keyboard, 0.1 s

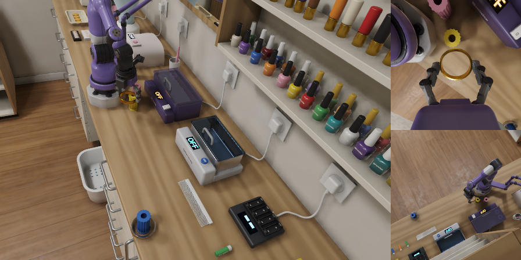R -163 645 865, 1 98 22, 94 7 -33, 65. Camera 742, 9 67 74, 99 -13 0

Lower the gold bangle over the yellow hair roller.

> d1 r1 w5 q4 x10
